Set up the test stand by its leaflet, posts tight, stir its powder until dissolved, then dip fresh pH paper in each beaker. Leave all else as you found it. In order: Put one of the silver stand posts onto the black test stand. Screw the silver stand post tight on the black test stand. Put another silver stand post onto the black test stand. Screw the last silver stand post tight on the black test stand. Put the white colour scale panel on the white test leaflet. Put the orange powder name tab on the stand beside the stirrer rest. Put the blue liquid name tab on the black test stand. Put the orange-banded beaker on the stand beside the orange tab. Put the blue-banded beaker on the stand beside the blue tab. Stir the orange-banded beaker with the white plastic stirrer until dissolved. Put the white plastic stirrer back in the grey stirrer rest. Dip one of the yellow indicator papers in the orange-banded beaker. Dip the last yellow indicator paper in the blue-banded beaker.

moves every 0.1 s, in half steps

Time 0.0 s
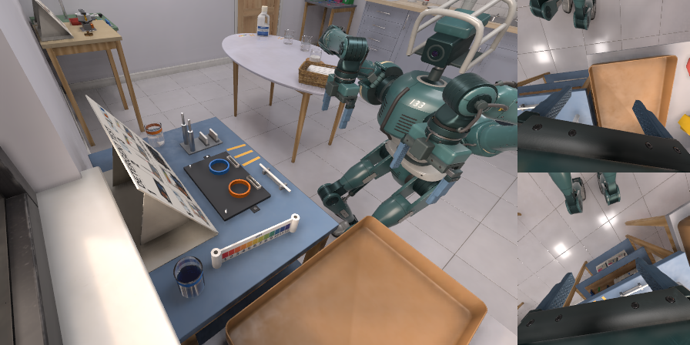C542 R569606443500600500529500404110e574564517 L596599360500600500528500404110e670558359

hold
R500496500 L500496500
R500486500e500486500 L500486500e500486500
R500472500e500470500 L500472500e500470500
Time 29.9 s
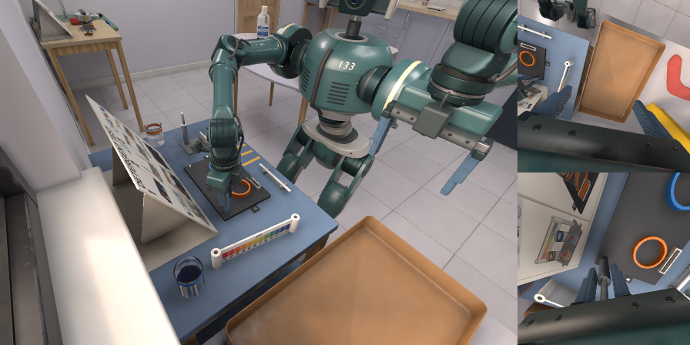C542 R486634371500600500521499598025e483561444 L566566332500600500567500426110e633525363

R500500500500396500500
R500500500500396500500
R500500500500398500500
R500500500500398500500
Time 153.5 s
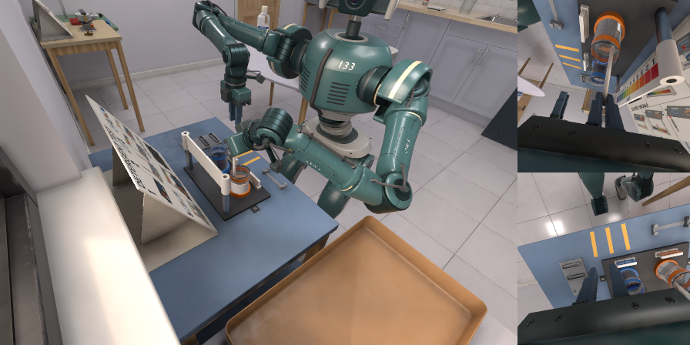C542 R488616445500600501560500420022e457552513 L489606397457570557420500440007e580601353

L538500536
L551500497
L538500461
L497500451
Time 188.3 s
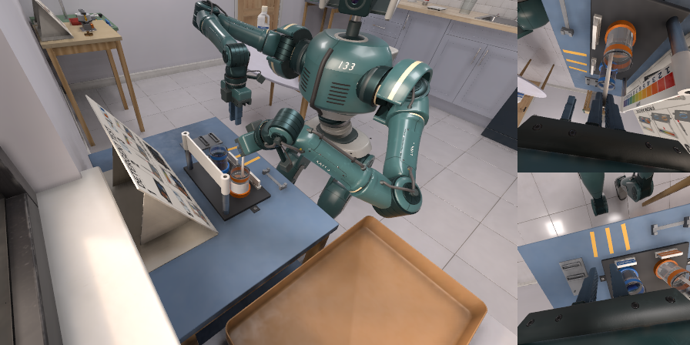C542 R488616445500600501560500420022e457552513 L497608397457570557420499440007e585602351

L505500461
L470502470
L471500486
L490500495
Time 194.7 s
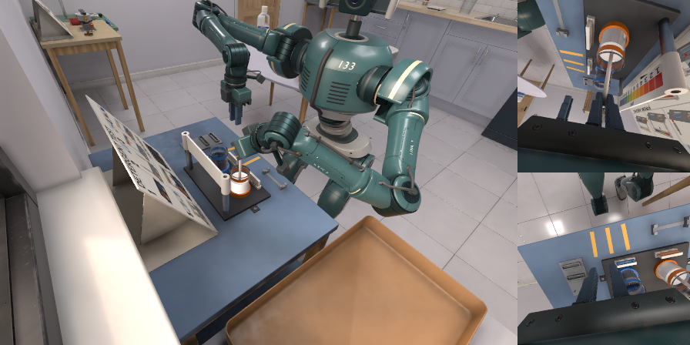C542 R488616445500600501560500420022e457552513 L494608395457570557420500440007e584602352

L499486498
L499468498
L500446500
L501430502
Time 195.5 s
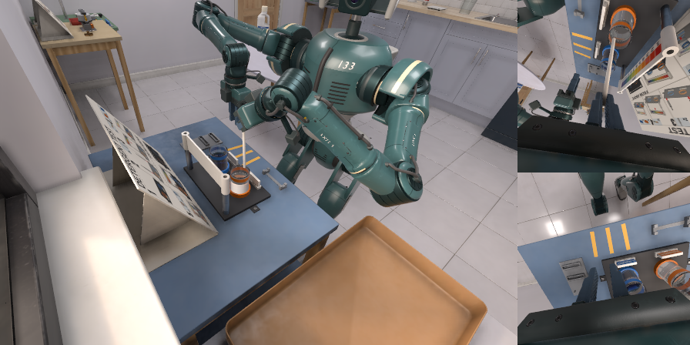C542 R488616445500600501560500420022e457552513 L497588395457570557426509434007e579591350

L546522500530452461500e553506482
L551538503536442453500e559518486
L551546503539436448500e562522489
L549548504540436446500
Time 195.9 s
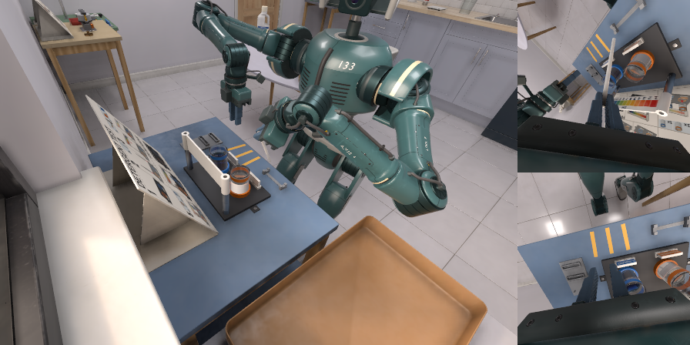C542 R488616445500600501560500420022e457552513 L508596396457570557471549418007e592594346

L547550502540436446500
L545552503540436448500
L545552503539436448500
L542554502539436448500
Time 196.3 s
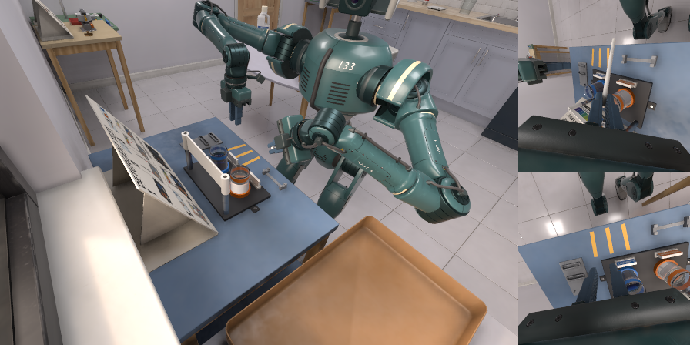C542 R488616445500600501560500420022e457552513 L517607397457570557533571437007e606597346

L540556502540436448500
L539556503540436448500
L536558501538436446500
L534560502538436446500
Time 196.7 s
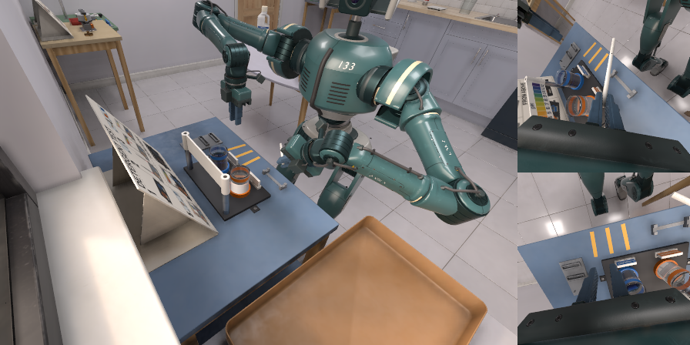C542 R488616445500600501560500420022e457552513 L526620397458570557580559486007e618599347

L532560503539436448500
L530562501539436448500
L523562501539436448500
L519562500537438451500e528502508
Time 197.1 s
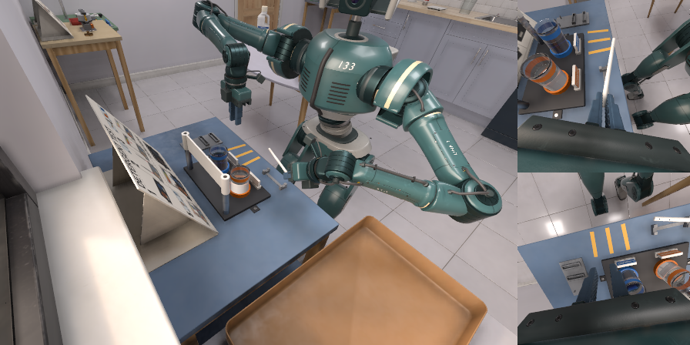C542 R488616445500600501560500420022e457552513 L531634398457570557589520541007e627601349

L512556498528452462500e518500505
L506548500520468475500e510508505
L502536501510484486500
L502528499
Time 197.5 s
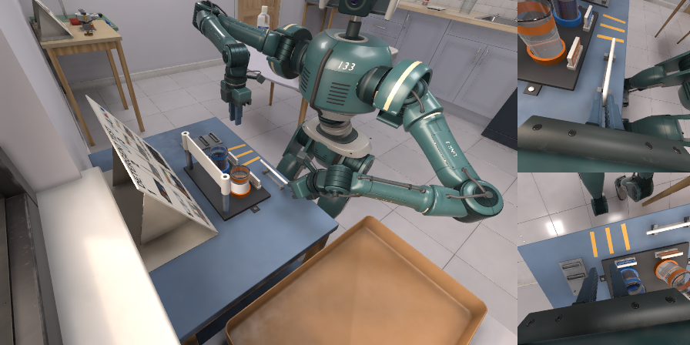C542 R488616445500600501560500420022e457552513 L533643398457570557580499560007e630602351

L500522500
L500516500
L500510500
L500506500
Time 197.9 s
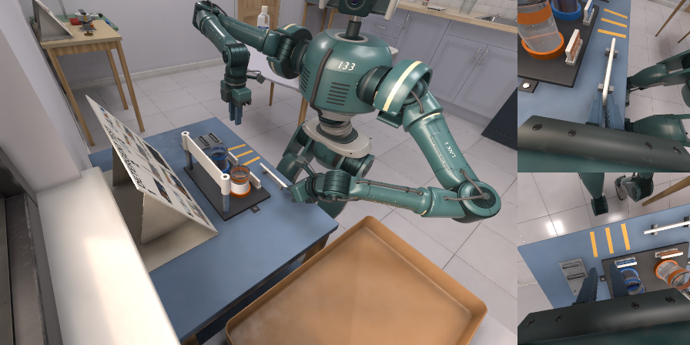C542 R488616445500600501560500420022e457552513 L533646398457570557580500560007e630603351

hold
hold
hold
L500500500500498500517
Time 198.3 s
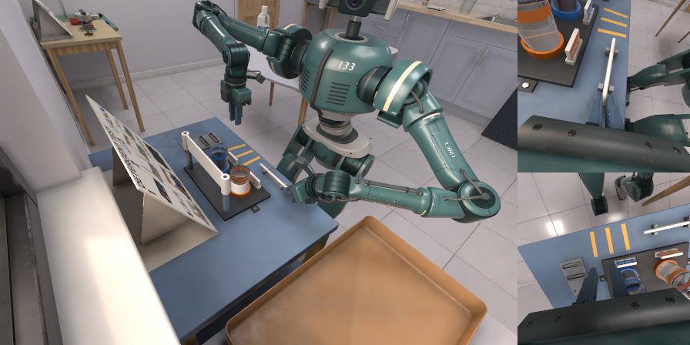C542 R488616445500600501560500420022e457552513 L533647398457570557580500560007e630603351

hold
L500500500500500500500
hold
hold
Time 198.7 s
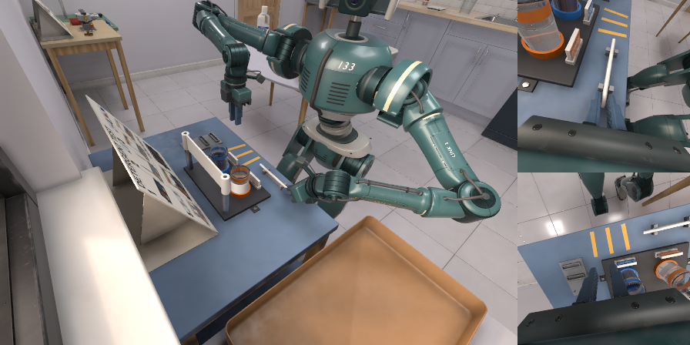C542 R488616445500600501560500420022e457552513 L533647398457570557580500560016e630603351

hold
hold
hold
R503504495 L501494498
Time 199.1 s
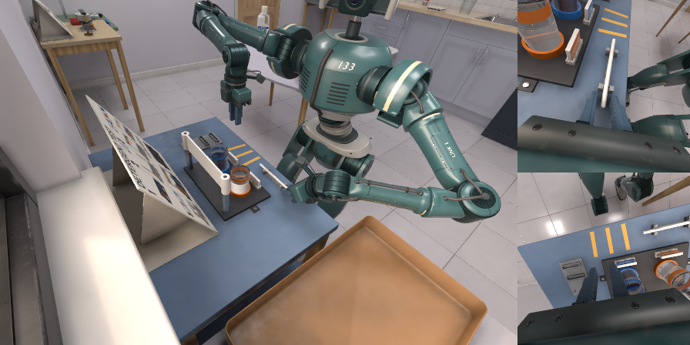C542 R488617445500600501560500420022e457552513 L533646398457570557580500560024e630603351

R507514488500498500500 L505484494
R512530478 L509470489
R519544467499496498500 L513452481
R523552458 L516444476496502499516
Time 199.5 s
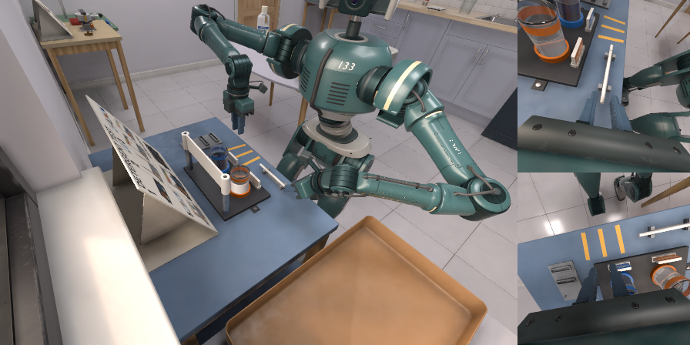C542 R491624439501600501562500422022e456554506 L535638394457570557580500560024e632600350

R524556455498496501500 L520446475484508496500
R523554458498494501500e501516437 L524450470472514492500
R520548464 L531452457464518490500
R516538472500496500500 L537452451460522487500
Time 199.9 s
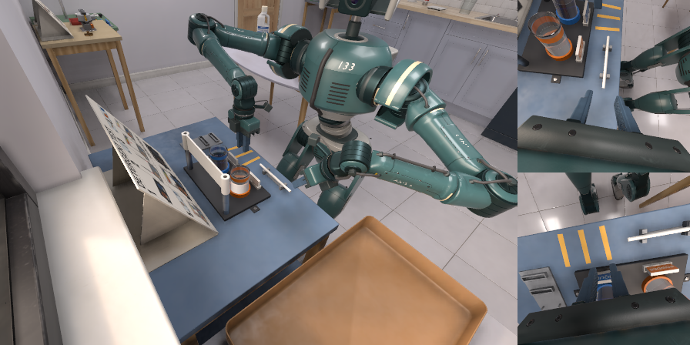C542 R496635431501600501565500424022e456558492 L541627387467584543586508550040e632592348

R511524480 L540454448460524485500
R505512488 L540456446460526485500
R503506495 L542456445461526483500
L540458448463528480500
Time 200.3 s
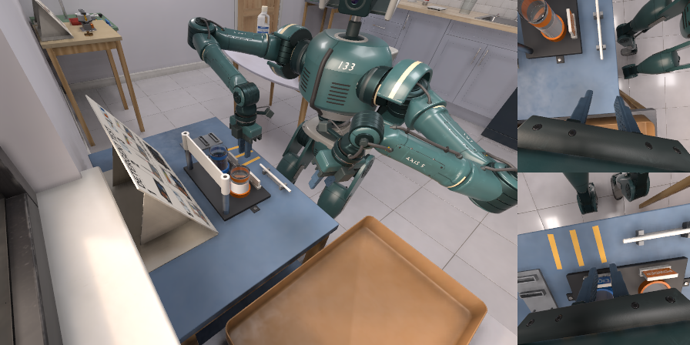C542 R497638429500600501565500424022e456560487 L550617375484597521595509530040e629586346

L537464451464528480500
L529472460471524480500
L521482473478516484500e481480493
L510492484486510490500e488482495
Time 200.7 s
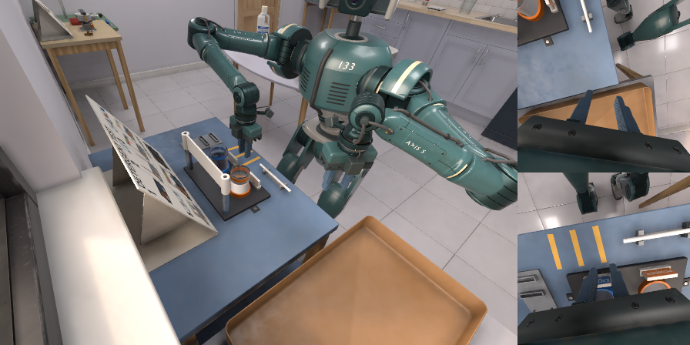C542 R497638429501600501565500424022e456560487 L556612367499600502599501514040e625581344

L505496494e493490498
Le502496499
R500498500 L500500500
hold
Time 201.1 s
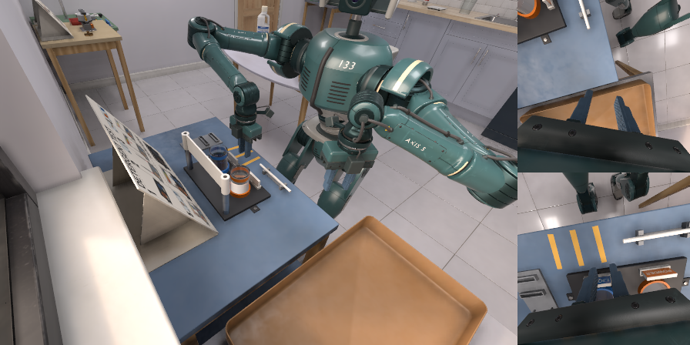C542 R497638429501600501565500424022e456560487 L556612367500600501599500513040e624580344

hold
hold
R501520502 L500500500
R501542502
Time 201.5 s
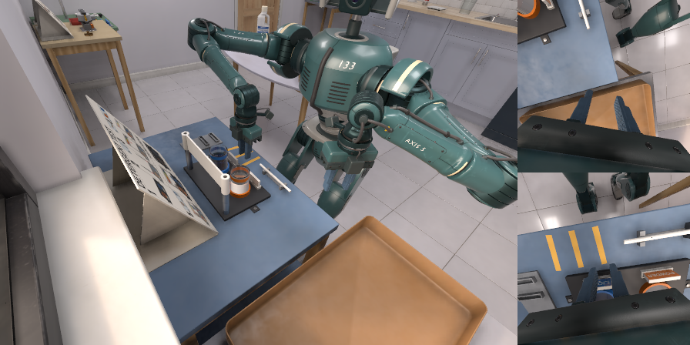C542 R497641429501600501565500424022e456561487 L556612367500600501599500513040e624580344

R500546500
R502536499
R502528499
R500522500
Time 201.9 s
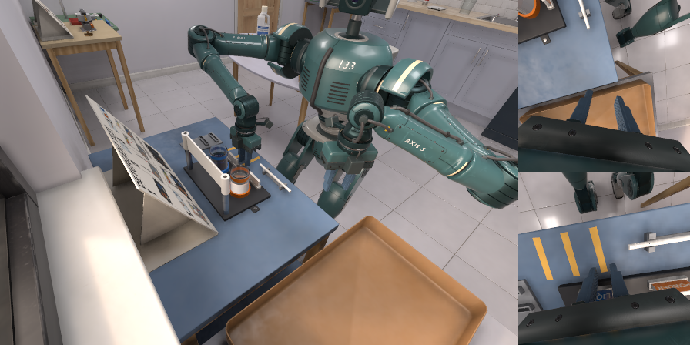C542 R497649429500600501565500424022e456565485 L556612367500600501599500513040e624580344

R500516500
R500510500
hold
hold
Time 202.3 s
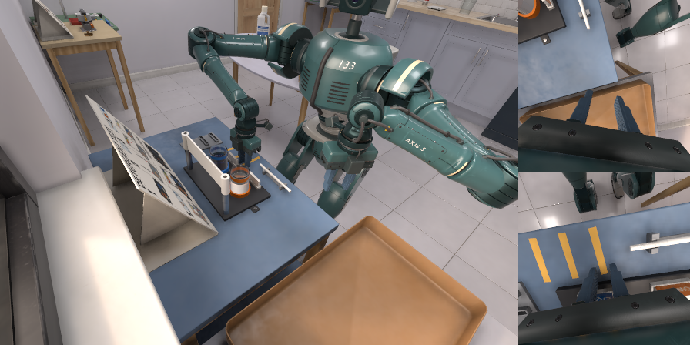C542 R497650429500600501565500424022e456567485 L556612367500600501599500513040e624580344

R500504500500498500478
hold
hold
hold
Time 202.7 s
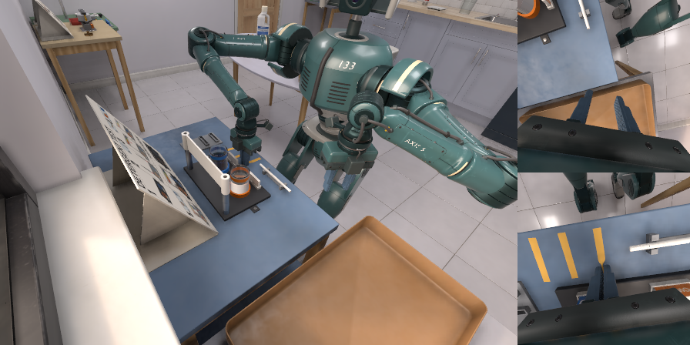C542 R497650429500600500566500425002e456567485 L556612367500600501599500513040e624580344

hold
hold
hold
hold
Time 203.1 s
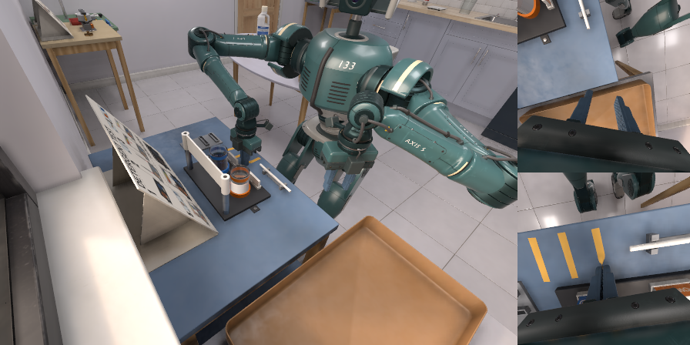C542 R497650429500600500566500425001e456567485 L556612367500600501599500513040e624580344

R498486501
R498466501498502501500
R501452489492502509500
R502450480487500519500
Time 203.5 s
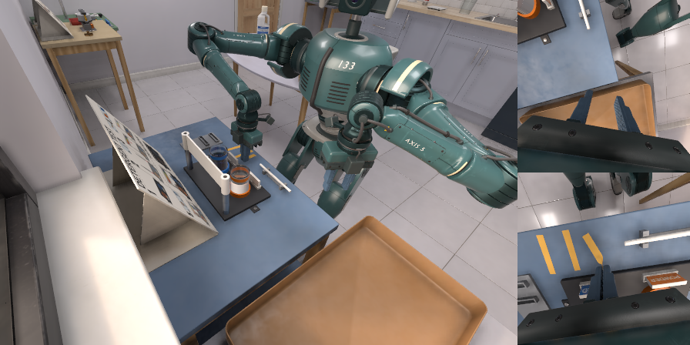C542 R497642427496600497566500424001e456563486 L556612367500600501599500513040e624580344

R503446468481502527500e512454478
R502444460474502531500e521450466
R503444455473502534500
R502444453473502535500
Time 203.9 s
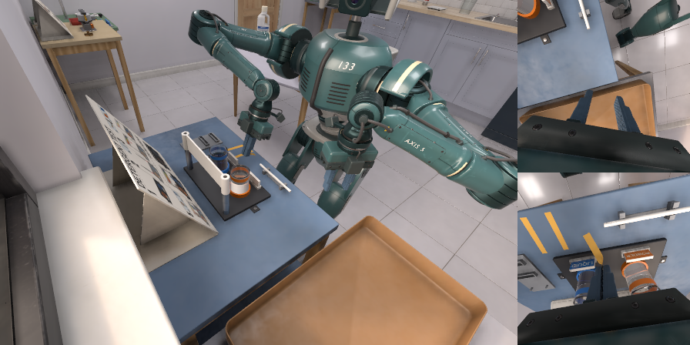C542 R498630418472594478564501423001e460553479 L556612367500600501599500513040e624580344

R501444449473502535500
R501444448473502534500
R499444448471502534500
R496446447471502536500
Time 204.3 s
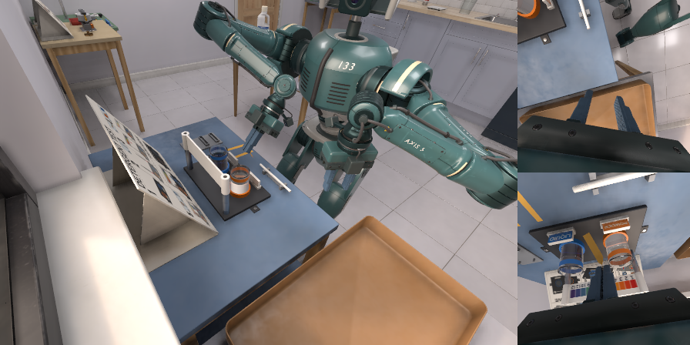C542 R498618407449576461563502422001e467545468 L556612367500600501599500513040e624580344

R494448445473502534500
R489450445473502534500
R480458450471502534500
R476468457473502534500
